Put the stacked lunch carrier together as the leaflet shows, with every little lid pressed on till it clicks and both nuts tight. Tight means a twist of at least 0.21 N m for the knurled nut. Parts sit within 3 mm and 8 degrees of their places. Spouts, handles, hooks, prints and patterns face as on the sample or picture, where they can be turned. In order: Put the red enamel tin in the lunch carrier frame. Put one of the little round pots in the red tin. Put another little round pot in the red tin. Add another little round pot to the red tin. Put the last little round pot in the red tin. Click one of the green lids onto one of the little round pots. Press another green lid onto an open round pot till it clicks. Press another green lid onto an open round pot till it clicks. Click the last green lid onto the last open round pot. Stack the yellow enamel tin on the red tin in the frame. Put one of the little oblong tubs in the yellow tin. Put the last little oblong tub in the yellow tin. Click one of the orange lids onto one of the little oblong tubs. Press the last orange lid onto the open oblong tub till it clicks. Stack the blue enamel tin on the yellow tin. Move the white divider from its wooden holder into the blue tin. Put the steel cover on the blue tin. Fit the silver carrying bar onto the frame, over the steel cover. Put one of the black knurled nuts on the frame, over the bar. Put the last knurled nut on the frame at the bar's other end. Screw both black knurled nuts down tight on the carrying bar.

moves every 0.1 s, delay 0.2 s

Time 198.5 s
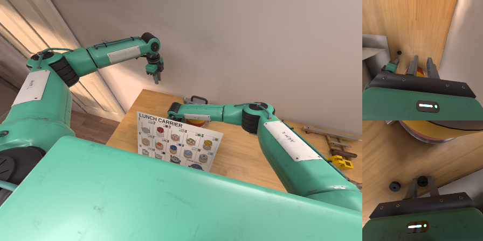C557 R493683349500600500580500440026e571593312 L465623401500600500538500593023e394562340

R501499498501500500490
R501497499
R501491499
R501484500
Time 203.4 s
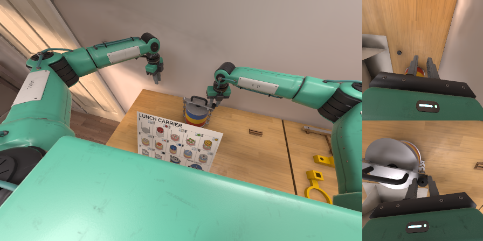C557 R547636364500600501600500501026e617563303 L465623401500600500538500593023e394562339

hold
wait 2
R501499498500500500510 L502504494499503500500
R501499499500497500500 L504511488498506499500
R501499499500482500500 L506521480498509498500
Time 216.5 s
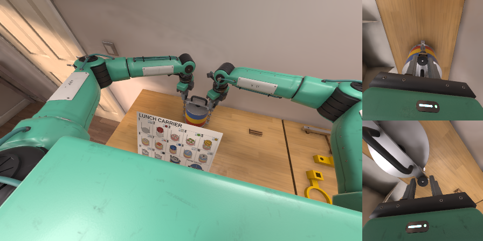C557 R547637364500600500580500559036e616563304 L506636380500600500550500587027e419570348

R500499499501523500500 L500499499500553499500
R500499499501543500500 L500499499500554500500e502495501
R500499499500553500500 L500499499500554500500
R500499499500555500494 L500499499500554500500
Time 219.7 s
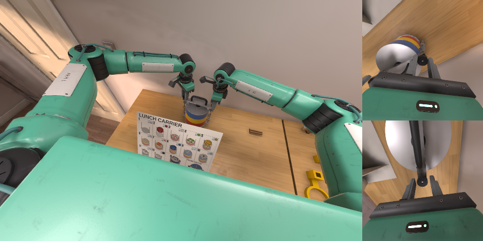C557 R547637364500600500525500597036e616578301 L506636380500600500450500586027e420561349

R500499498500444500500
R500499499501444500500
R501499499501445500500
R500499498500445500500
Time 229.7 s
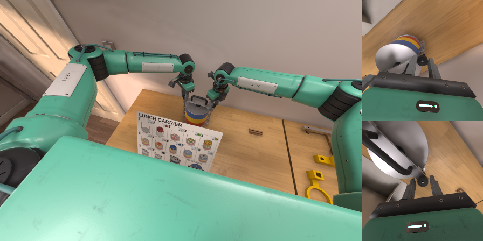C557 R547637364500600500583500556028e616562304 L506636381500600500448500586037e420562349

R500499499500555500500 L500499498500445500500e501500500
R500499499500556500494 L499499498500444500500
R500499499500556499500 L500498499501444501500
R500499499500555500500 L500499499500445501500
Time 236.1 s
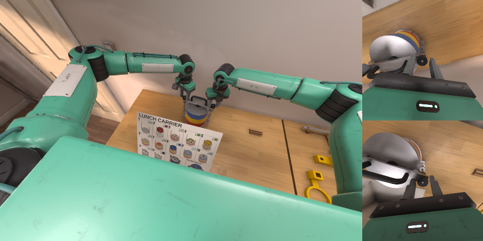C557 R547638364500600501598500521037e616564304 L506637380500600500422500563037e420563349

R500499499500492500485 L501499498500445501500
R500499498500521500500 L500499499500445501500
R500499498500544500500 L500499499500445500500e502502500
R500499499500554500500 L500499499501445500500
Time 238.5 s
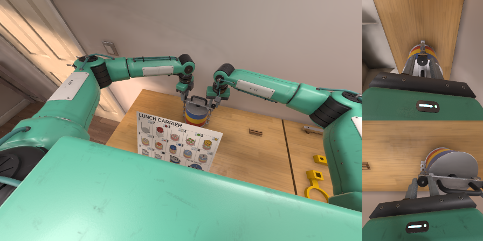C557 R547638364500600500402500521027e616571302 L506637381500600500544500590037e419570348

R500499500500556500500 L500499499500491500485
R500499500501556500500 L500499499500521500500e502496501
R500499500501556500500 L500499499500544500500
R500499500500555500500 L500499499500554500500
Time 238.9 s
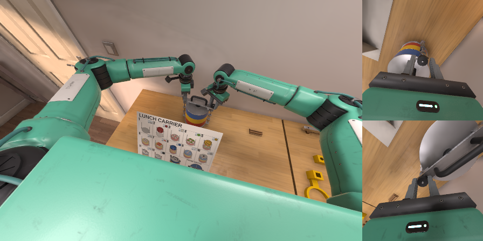C557 R547638364500600500449500586027e616574302 L506637380500600500498500600029e419572348

R500499500500547500510 L500499499500555500500e502495501
R500499499500510500509 L499499499500555500494
R500499499500469500500 L499499499500555499500
R500499499500448500500 L499499499500555499500e501495501
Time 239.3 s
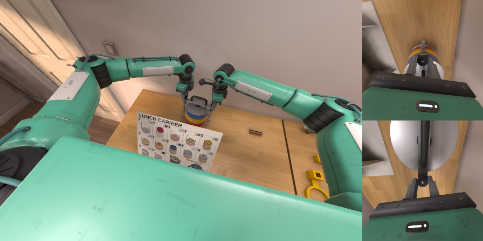C557 R547638364500600500525500597027e616577301 L506637380500600500564500576027e419569348

R500499499500444500500 L499499499500556500500
R500499499500445500500 L499499499500555500500
R500499499500445500500 L499499499500554500500
R500499499500445500500 L499499499500555500500e503496501
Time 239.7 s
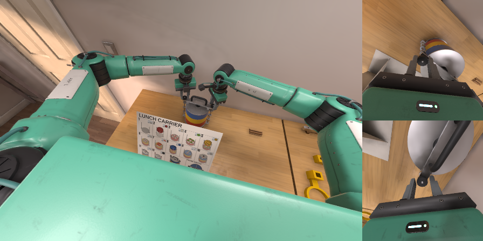C557 R547638364500600500464500593036e616575302 L506637380500600500600500504027e419567348

R499499498500445500500 L499499499500556500500
R499499498500444500500 L499499499500556500500
R499499499500444501500e499492502 L499499499500555499500e503497502
R500498499500445501500 L499499499500555499500
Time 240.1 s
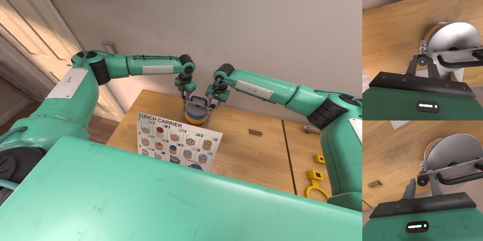C557 R547638364500600500408500538036e616573302 L506637380500600500572500430027e419566349

R500499499501445500500 L499499499500556500500
R500499499501445500500 L499499499500555500500e504499501
R500499499500445500500 L499499499500554500500
R500499499500445500500 L499499499500555500500
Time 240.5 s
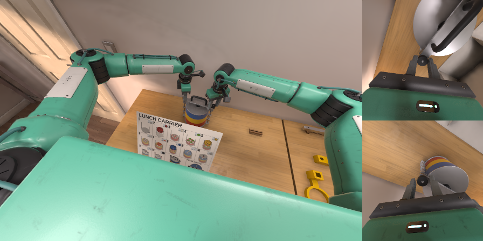C557 R547638364500600501410500457036e616569303 L506637380500600500497500400027e419565349

R499499499500445500500 L499499499500556500500e503497501
R499499499500445500500 L499499499500555500500
R500499499500445500500 L499499500500555500500
R500499499500445500500 L499499500500555499500e503497501
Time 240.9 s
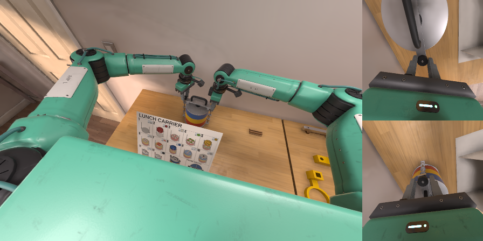C557 R547638364500600501470501405036e616567303 L506637380500600500425500434027e419564349

R500499499500445500500 L499499500500555499500
R499499499500445500500 L499499500501555500500
R499499499500444500500 L499499500501556500500
R499499499500444500500 L499499500500556499500e503497501
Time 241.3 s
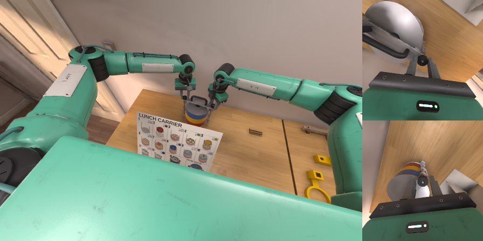C557 R547637364500600500549500413036e616566303 L506637380500600499400500509027e420562349

R500500499500445500500 L499499500500547499510
R500499499500445500500e499495501 L499499499500509500500
R500499499500445500500 L500499499500469500500
R499498498500445500500 L501499499500449500500
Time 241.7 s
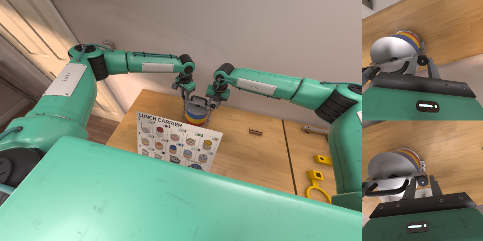C557 R547637364500600500597500477036e616565304 L506637381500600500436500577033e420561349

R500500498500448500500 L500499498501449500500e502504500
R500499499501468500500 L500499498501469500500
L500499499500488500500
R500499498500498500500
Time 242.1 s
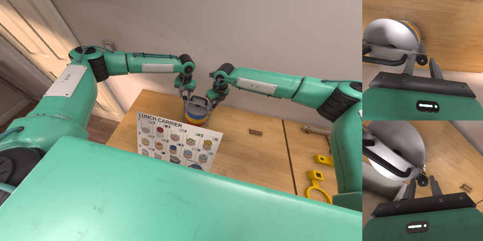C557 R547638364500600500584500554036e616563304 L506637380500600500404500529037e420563349

hold
hold
R500499499 L500499498500478500500
L500499498500455500500e504502501
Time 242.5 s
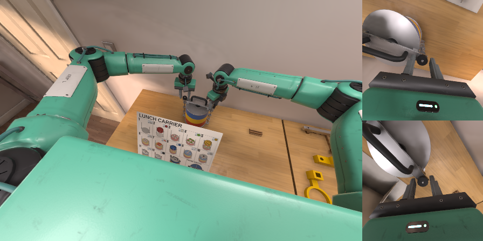C557 R547638364500600501578500563036e616563304 L506637381500600500402500519037e420563349

L500499499500446501500
L500498499500446501500
L500499498500445500500e501501500
L500499499501445500500
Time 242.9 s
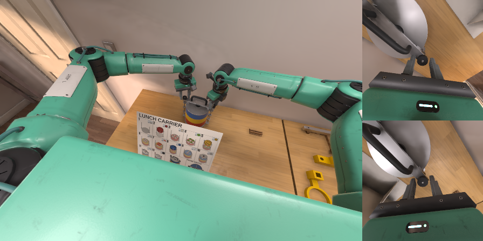C557 R547638364500600501578500563036e616563304 L506637381500600500406500467037e420563349

L500499499500446501500
L500499498500446500500
L500499499500446500500e502503500
L499500499500445500500
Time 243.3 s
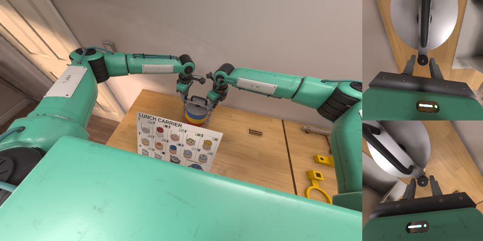C557 R547638364500600501578500563036e616563304 L506637380500600500459500409037e420564349

L500499499500445500500
L500499498500445501500e502502500
L500499499500446501500
L500499499500446500500
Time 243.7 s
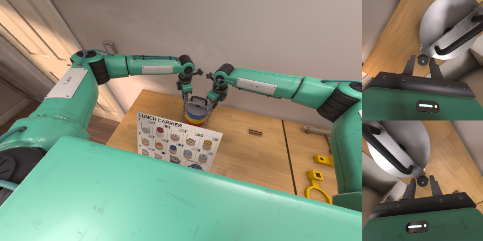C557 R547638364500600501578500563036e616563304 L506637380500600500538500408037e419566348

L500499498500446500500e502504500
L500499498500449500500
L500499499500468500500
L500499499500489500500
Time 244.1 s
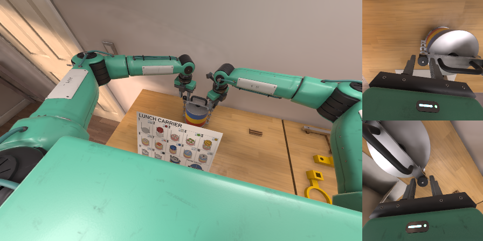C557 R547638364500600501578500563036e616563304 L506637380500600500593500463037e419567348

hold
hold
hold
hold
hold
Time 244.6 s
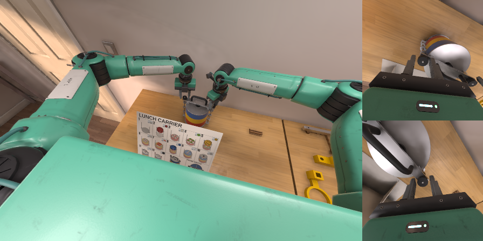C557 R547638364500600501578500562036e616563304 L506637380500600500600500491037e419567348

L500499498
hold
hold
hold
R500499499500500500464
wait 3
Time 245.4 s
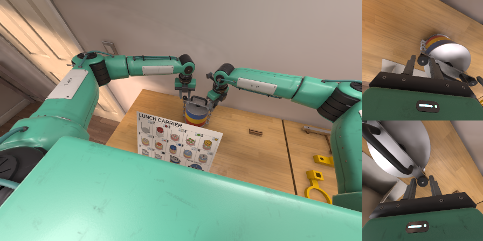C557 R547638364500600500578500562027e616563304 L506637380500600500600500491037e419567348

R500499499500512500500
R500499499500533500500
R500499499500547500500
R500499499500551500500
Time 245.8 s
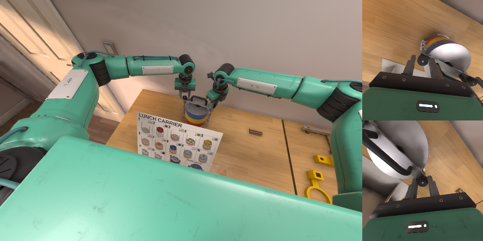C557 R547638364500600500586500551027e616563304 L506637380500600500600500491037e419567348

R500499499500552500500
R500499499500552500500
R499499499500553500500
R499499499500553500500e497501502
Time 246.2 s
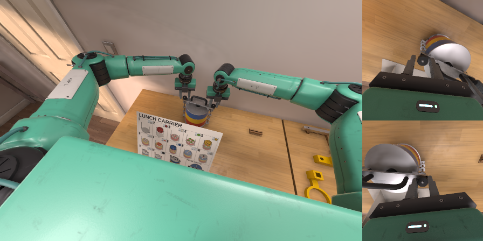C557 R547638364500600501598500478027e616564304 L506637380500600500600500491037e419567348

R499499499500552500500
R499499499500552500500
R499499499500553500500
R499499499500553500500
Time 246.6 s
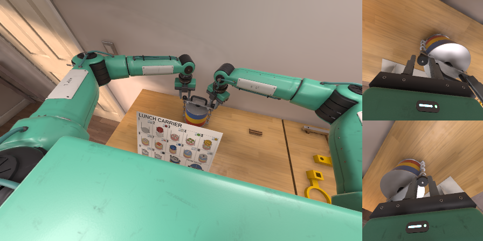C557 R547637364500600501554501416027e616565303 L506637380500600500600500491037e419567348

R499499499500548500500
R499499499500539500500
R499499500500533500500
R499499500500531500500
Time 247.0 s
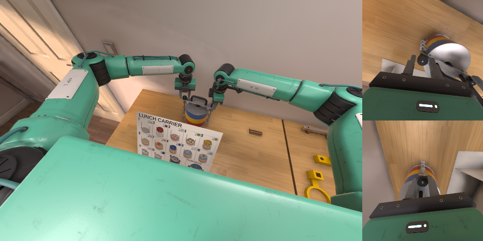C557 R547638364500600501484501401027e616567303 L506637380500600500600500491037e419567349

R499499500500531500500
R499499500500531500500
R499499500500531501500
R499499500500531501500
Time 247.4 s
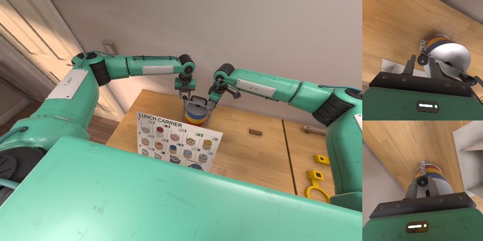C557 R547638364500600501441501419027e616568303 L506637380500600500600500491037e419567349

R499499500500531500500
R499499500500531500500
R499499500500531500500
R499499500500531500500
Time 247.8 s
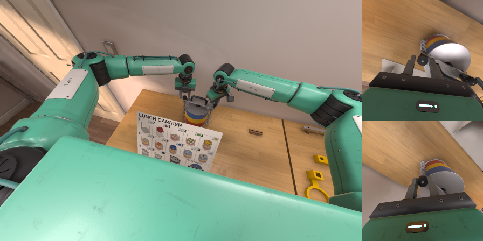C557 R547638364500600500411500454027e616569303 L506637380500600500600500491037e419567349

R499499500501527500500
R499499500501519500500e498500501
R499499500500513500500
R499499499500511500500
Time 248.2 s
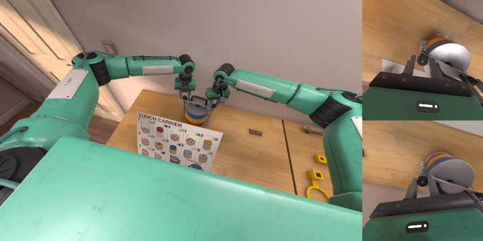C557 R547638364500600501400500492027e616571302 L506637380500600500600500491037e419567348

R499499499501511500500
R499499498500511501500
R499499498500511501500
R499499498500511500500
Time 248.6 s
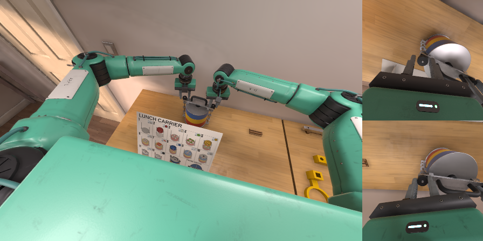C557 R547638364500600501400500508026e616571302 L506637380500600500600500491037e419567348

R500499499500497500500
hold
hold
hold
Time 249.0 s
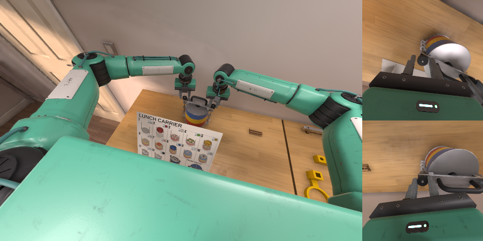C557 R547638364500600501401500513026e616571302 L506637380500600500600500491037e419567348

hold
R500499499500507500500
R500499499500516500500
R500499499500520500500
R499499498500519500500
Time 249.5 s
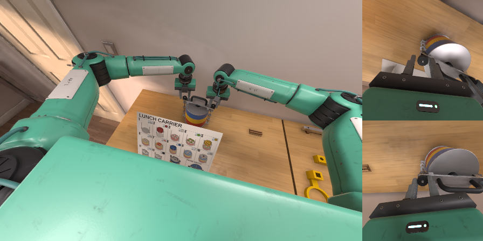C557 R547638364500600500402500519026e616571302 L506637380500600500600500491037e419567348

R499499498500513500500
hold
hold
R499499499500501500511 L499499499500500500463
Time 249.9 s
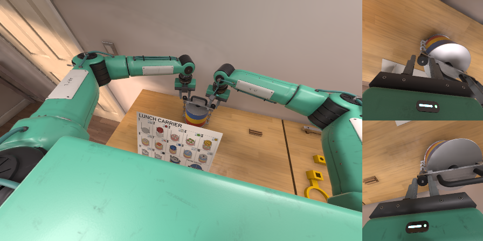C557 R547638364500600500408500539026e616572302 L506637380500600500600500491037e419567348

hold
hold
L500499499
L500499499500503500500
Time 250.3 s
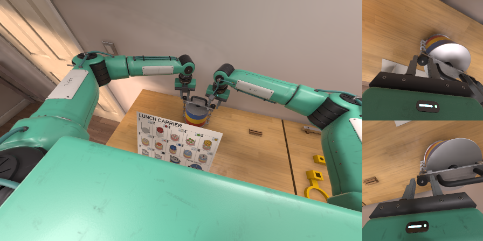C557 R547638364500600500408500539037e616572302 L506637380500600500600500491026e419567348

L500499499500520500500
R500498499 L499499499500538500500
R500493499 L499499499500547500500e503497501
R501486497 L499499499500549500500
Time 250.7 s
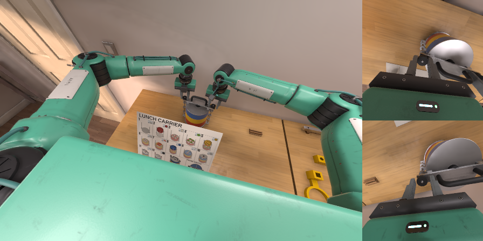C557 R547638364500600500408500540037e616572302 L506637380500600500596500471026e419568348

R504478493 L500499499500549500500
R509476486 L500499499500548499500e503498501
R516486478 L500499499500549499500
R520499471 L500499499500549500500
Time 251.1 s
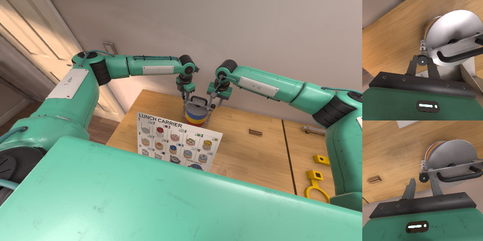C557 R548631363500600501408500540037e618570301 L506638380500600500553500415026e420567349

R519506472 L500499499500549500500e503498501
R515507478 L500499499500549500500
R511505484 L500499499500549500500
R507503489 L500499499500547499500e503497501
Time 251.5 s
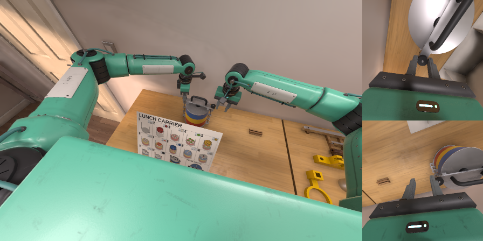C557 R556631352500600501408500540037e627569294 L506637381500600500484500401026e419565349

L499499499500536499500
L499499499500524500500
R500500499 L500499499500518500500
L500499499500516500500
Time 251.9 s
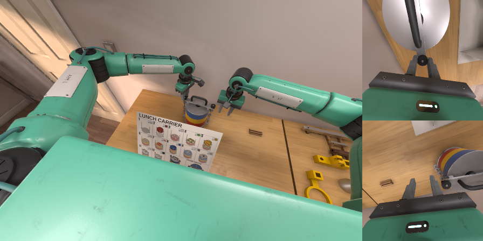C557 R558632349500600501408500540037e631569290 L506637381500600500431500427026e419564349

L500499499500516500500
L500499499500516500500
L500499499500514500500
L500499499500512500500
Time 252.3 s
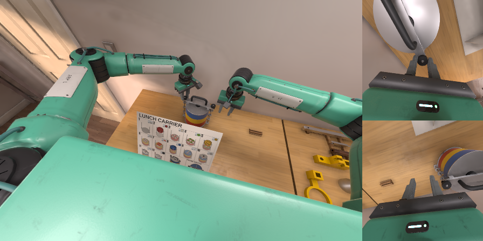C557 R558632349500600500408500540037e631569290 L506637380500600500416500446026e420564349

L500499499500511500500
L500499499500510500500
L500499499500510500500
L500499499500512500500
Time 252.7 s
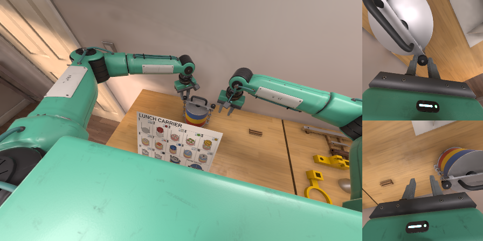C557 R558632349500600500408500540037e631569290 L506637380500600500408500461026e420564349

L500499499500519500500e504498501
L500499499500526500500
L500499499500530500500
L500499499500529500500
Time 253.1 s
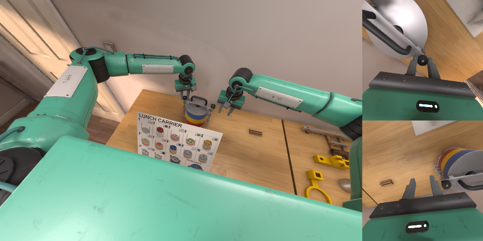C557 R558633349500600500408500540037e631570290 L506638380500600500401500483026e420564349

L500499499500522500500
L500499499500515500500
L500499499500512500500e504499501
L499499499500511500500
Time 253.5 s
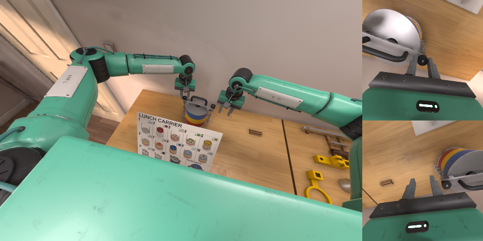C557 R558633349500600500408500540037e631570290 L506638381500600500402500519026e420564349

L499499499500511500500
L499499499500511500500
L499499498500510500500
L499499498500510500500
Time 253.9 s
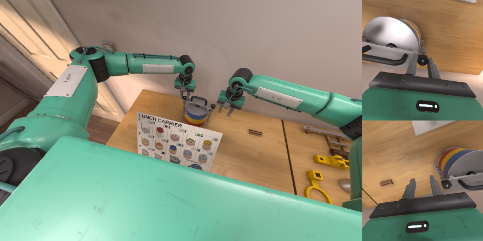C557 R558633348500600500408500540037e631570290 L506638381500600500406500534026e420563349

L499499499500500500500
hold
hold
hold
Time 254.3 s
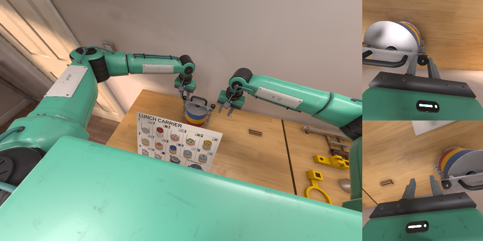C557 R558633348500600500408500540037e631570290 L506638380500600500408500540026e420563349

hold
L499499499500507500500
L499499499500515500500
L499499499500520500500
L499499499500520500500
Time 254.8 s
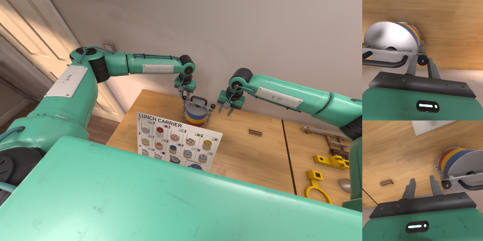C557 R558633348500600500408500540037e631570290 L506638381500600500411500545026e420564349

L499499499500513500500
hold
hold
L499499499500502500511
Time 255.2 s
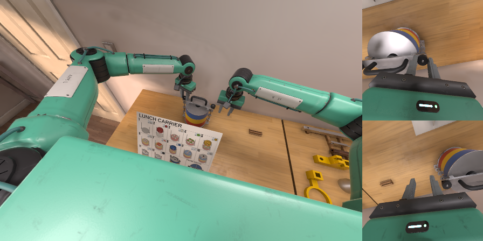C557 R558633349500600500408500540037e631570290 L506638381500600500422500563026e420564349

hold
hold
hold
L500498498
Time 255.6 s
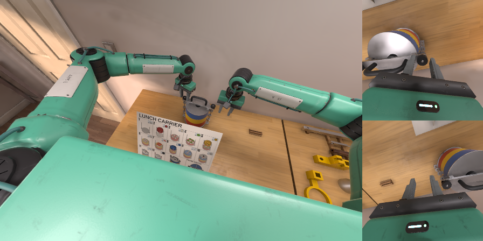C557 R558633348500600500408500540037e631570290 L506638381500600499423500564037e420564349

L500491499
L497483500501498500500e497491500
L483479503501493500500e487488498
L467481507500489500500e474490494
L455487510500486499500e467495491
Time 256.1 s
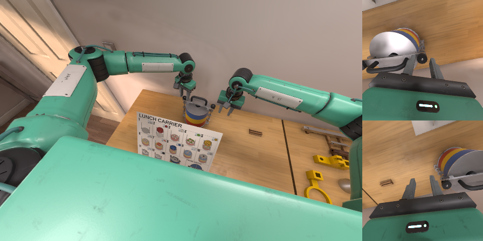C557 R558633348500600500408500540037e631570290 L505634381500600500423500564037e419562349

L451496510500484500500e466498489
L457503509500486500500e473502490
L466507507500489500500e480502492
L477507504500492500500e487503494
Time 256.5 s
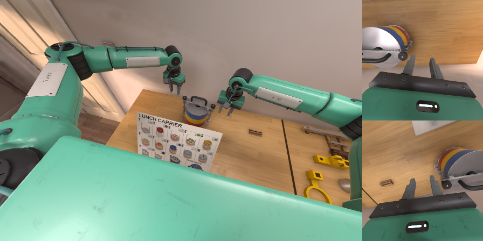C557 R559633348500600500408500540037e631570290 L489629385500600500412500547037e405558345

L486504502500495500500
L493501501
L498501499500499501500
hold
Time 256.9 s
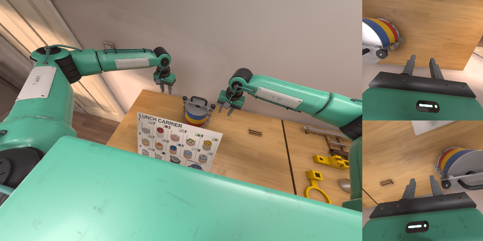C557 R559633349500600500408500540037e631570290 L478633388501600500406501535037e397560342

L501499499500500500500
hold
hold
hold
